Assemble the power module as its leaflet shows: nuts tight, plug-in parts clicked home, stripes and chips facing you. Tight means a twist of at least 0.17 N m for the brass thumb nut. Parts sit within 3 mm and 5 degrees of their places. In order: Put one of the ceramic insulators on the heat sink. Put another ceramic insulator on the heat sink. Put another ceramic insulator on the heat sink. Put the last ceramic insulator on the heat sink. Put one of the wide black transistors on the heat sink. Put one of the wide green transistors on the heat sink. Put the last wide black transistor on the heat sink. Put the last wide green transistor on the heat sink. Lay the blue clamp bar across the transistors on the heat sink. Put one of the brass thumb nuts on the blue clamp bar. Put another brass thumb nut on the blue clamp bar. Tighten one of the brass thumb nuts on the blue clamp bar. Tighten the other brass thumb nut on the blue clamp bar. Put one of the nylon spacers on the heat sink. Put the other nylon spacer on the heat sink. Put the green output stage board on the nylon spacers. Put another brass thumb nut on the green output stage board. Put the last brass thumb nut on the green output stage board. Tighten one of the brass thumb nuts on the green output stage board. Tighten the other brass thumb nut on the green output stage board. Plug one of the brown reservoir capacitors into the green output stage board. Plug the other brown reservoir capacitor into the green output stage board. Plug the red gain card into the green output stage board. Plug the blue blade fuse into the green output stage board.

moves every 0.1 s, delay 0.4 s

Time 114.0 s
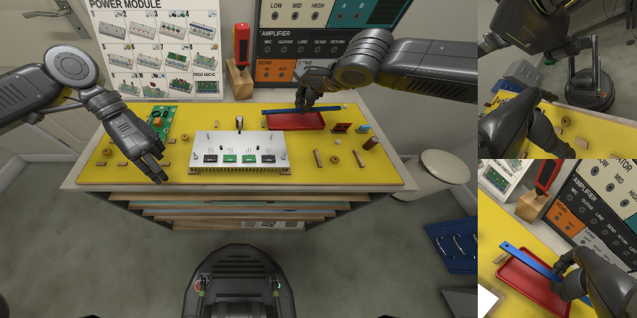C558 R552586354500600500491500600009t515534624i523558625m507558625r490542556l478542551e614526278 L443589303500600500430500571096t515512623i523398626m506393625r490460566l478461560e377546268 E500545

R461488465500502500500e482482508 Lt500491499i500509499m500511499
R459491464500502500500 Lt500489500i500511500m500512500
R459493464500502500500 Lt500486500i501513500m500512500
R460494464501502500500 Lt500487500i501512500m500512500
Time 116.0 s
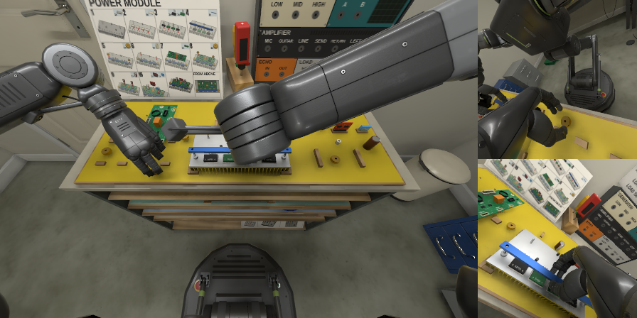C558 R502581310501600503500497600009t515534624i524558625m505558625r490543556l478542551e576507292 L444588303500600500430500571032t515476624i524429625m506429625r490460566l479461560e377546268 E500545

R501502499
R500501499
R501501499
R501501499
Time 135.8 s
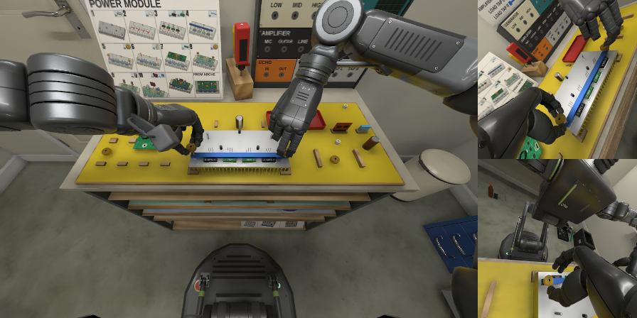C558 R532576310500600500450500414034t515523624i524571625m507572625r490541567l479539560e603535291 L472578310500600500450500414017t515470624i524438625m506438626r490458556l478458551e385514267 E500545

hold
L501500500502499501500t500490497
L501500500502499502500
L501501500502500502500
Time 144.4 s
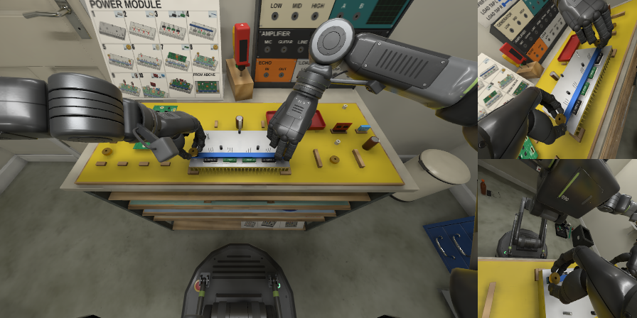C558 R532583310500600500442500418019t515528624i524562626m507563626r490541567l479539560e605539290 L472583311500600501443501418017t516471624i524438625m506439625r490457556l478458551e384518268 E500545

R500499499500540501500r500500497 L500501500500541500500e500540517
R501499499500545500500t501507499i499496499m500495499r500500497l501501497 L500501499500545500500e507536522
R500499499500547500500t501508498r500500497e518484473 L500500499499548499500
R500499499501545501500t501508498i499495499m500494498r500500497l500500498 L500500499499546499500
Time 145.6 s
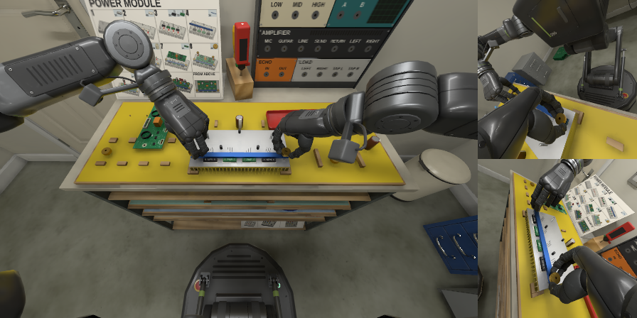C558 R532583310500600500428500570016t515530624i524561625m506562626r491541558l479540553e624527267 L472582311501600501428500570017t516470624i524438626m506439625r490457556l478458551e392540286 E500545

R499499499500553499500i498494498r500501499 L501501499500553501500e537477514
R499499499500554499500 L501500499501554500500e536461508
R500499499500544500500 L500500499500544500500e529461502
R500499499500523500500 L500500499500524501500
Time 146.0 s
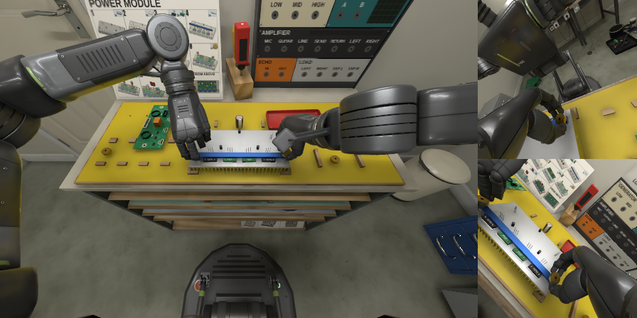C558 R531583310499600500485500599016t515531624i525561625m506562626r490542557l478541551e615518274 L472583310501600500484500599017t515470624i524438626m506439625r490457556l478458551e405539295 E500545

Rt501508498i499495499m500495498
Rt501506499i499496499
Rt500507499
Rt500506499m500496499 L500500499t499490497
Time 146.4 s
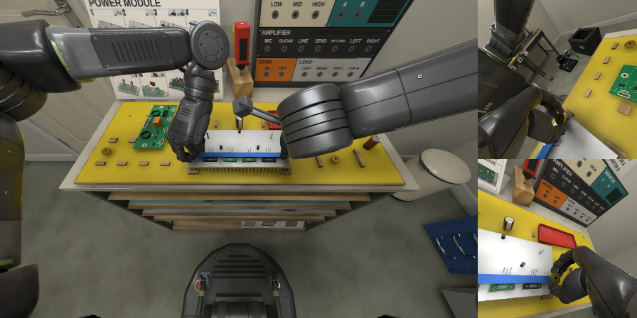C558 R532583310500600501546500589016t515530624i524561625m506562625r490542556l478541551e595509286 L472582310501600500545500589017t515470624i524438626m506439625r490457556l478458551e419527298 E500545

Rt500503499i500498499m500498499 L500500499500499500500t499496499i499503499m500502499
R500499498500499500500t500500499i500501500m500501500 L500500499500498500500t500501500i500499500m500499500e501496499
R500499498500498500500t500499500 L500500500500498499500e501493498
R500499499500497500500t500498500i500502500m500501500 L500500500500497500500t500501500i500498500m500498500e502492498
R500499499500481500500t500497500i500502500m500502500 L499499500500482500500t500502500i500498500m500498500e494494496
R500499499500460500500t500496500i500504500m500504500e541513480 L499499500501460500500t500504500i500496500m500496500
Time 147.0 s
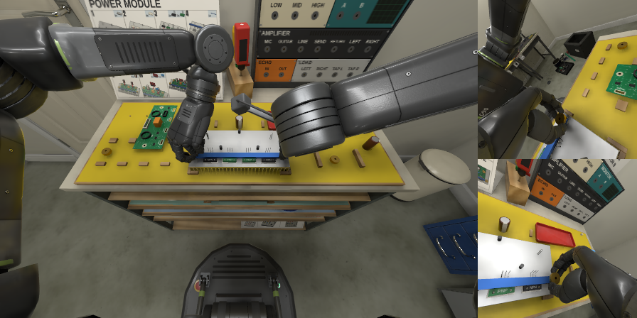C558 R531583310500600500551500586017t515530624i524561625m506563626r490542556l478541551e593509287 L472583310500600500551500586017t515470624i524438626m506439625r490457556l478458551e420525298 E500545

R500498499500448500500t500498500 L499498499501448500500t500504500i500496500m500494500r500501504l500502504
R500498498500447500500i500504500m500503500r500499502l500499502 L499498498500446499500t500502500l500501503
R500499498500449501500r500499504l500499503e545522466 L499500498500449499500r500502507l501502506
R500499499500454501500i499501500r500497505l501497504 L499499499500454499500m501500500r500501504l501500503
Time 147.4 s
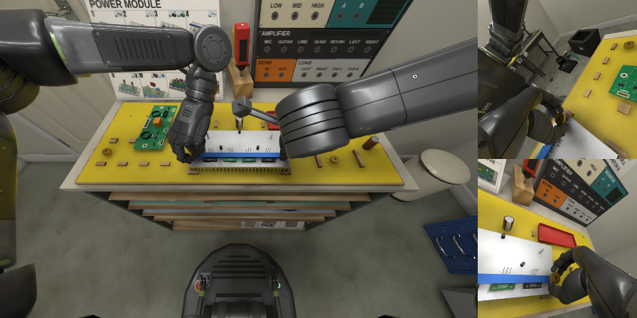C558 R531583310500600500541500591022t515528624i524564625m506565626r490542556l478541551e596510285 L472583310500600499541501591022t515472624i524435626m506436625r490457556l478458551e420522297 E500545

R500498500501457501500r500499506l501499505 L499498499500457499500r500500502l500500503
R500499500500459501500 L499499499500459499500r500500502l500500502
R500499500500461501500r500501503l500500503e510513493 L500499499500462500500r500501503e475494476
R500499500500462501500r500500502e505508498 L500499498500463500500
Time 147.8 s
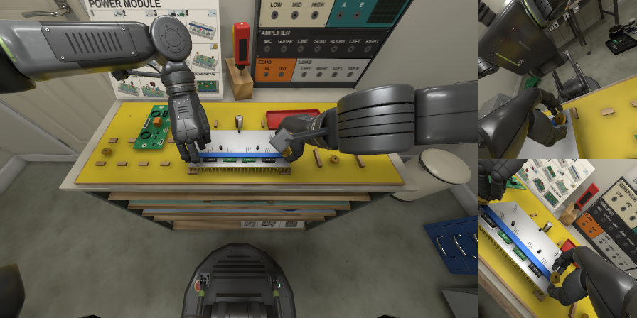C558 R531583310501600499468501595028t515526624i524568626m506569626r490542558l478540553e616518273 L471583310500600500468500595030t515475624i524431626m506431625r490459560l478460554e406523291 E500545

R501499500501461500500r500500502l500500502 L500499498500462499500r500500502l500500501
R501499500501460500500 L499499499500460499500
R500500499500459500500 L499499499500460500500
R500499500500459500500e487511522 L500498499501460500500l501501501
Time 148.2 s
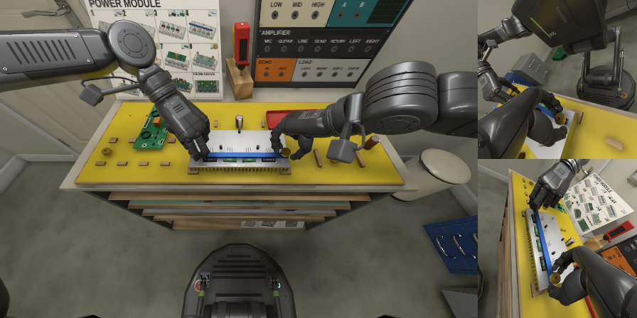C558 R531583310500600499420501561028t515526624i523569626m506569626r490541564l479539558e623525266 L472583310500600500420500560029t515475624i524431626m507431625r490460564l478460558e394523282 E500545

R500499500500459500500 L501499498501460500500
R500499499500461500500 L501498498500461499500e509461479
R500500499500466500500 L501498499500466499500
R500499499500472500500e482502519 L500498499500472500500
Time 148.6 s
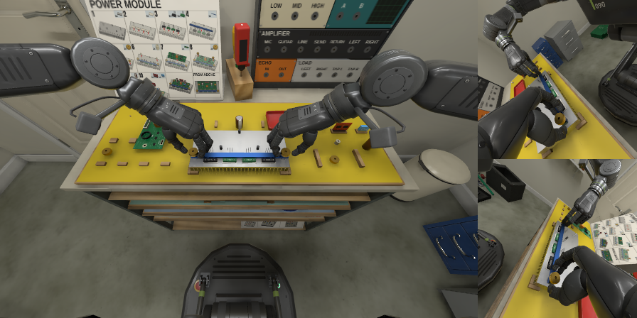C558 R532583310500600500400500508028t515526624i523568626m506569626r490541566l479539560e622531271 L471583311500600500400500507029t515475624i524431626m507431625r490460566l478460559e386519272 E500545

R500499500500476500500 L500499498500476500500e521470491
R500499500500476500500 L500499499500476500500e514483496
R500499500500476500500 L501499499500475500500e507495502
R499500499500472500500 L501500499500472500500e501506509
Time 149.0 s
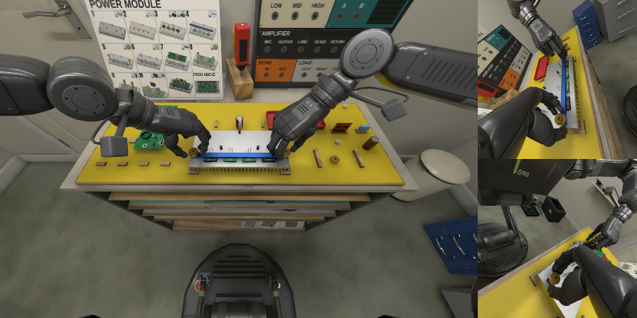C558 R532583310500600500411500454028t515526624i523568626m506569626r490541566l479539560e615534281 L472583310500600501411500454029t515475624i524431626m507431625r490460566l479461560e389504263 E500545

R500499499500468499500 L501499500500468500500e497515517
R500499499500466499500 L500498501500465500500e501517523
R499499500500460500500 L500499500500458500500e512516532
R499499500500450500500e464499520 L501499499500449500500e533503536
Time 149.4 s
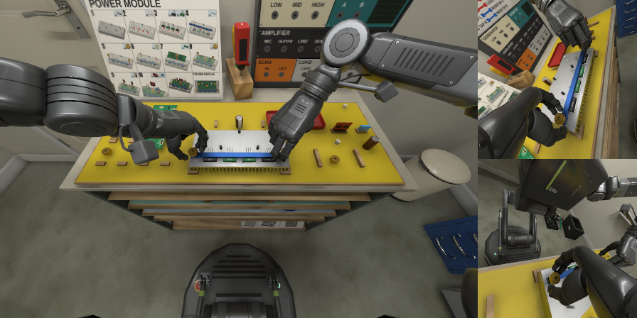C558 R532583310499600500433500426028t515526624i523568626m506569626r490541566l479539560e608534287 L472583310500600500433500426029t515475624i524431626m507431625r490460566l479461560e395495260 E500545

R499499500501444500500e461482515 L501499500501444500500
R500499499501443499500e461463507 L502499499500443501500
R501498498500459499500e472463500 L502499498500459501500
R500499498500482499500 L501499498500481501500
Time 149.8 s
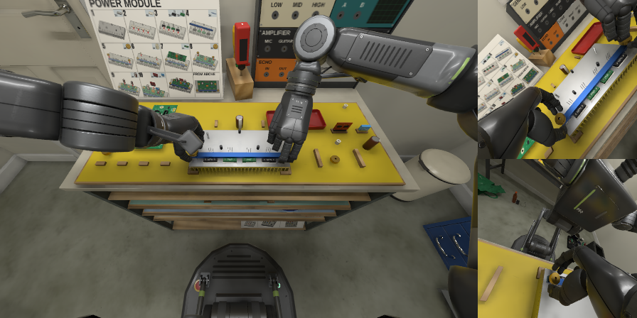C558 R532583310500600500479499402028t515526624i523568626m506569626r490541566l479539560e597534294 L472583310500600500479499402029t515475624i524431626m507431625r490460566l479461560e396502270 E500545

L499500499
L499499500500499500500
hold
Ri500498500m500498500 Lt500499500i500502500m500501500
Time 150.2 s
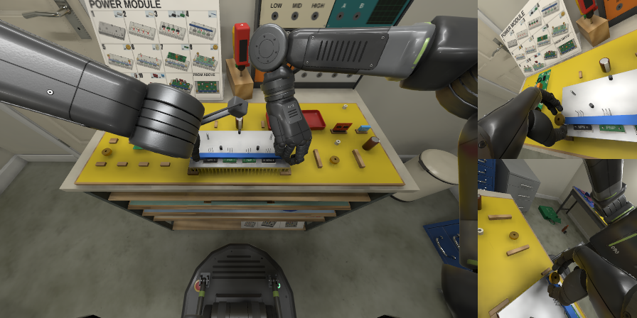C558 R532583310500600500550500413028t515526624i523568626m506569626r490541566l479539560e583523298 L472583310500600500549500413029t515475624i524431626m507431625r490460566l479461560e416497280 E500545

Rt500504501i500494500m500494500 L500499498500501500500t500495500i500506500m500505500
R500499499500502501500 L500499499500502500500
Rt500504500i500494500m500494499 L500499499500502500500t500495500i500506500m500505500
R501499499500503500500t500506500i500494500m500494500 L501499499500503500500t500496500i500506500m500505500
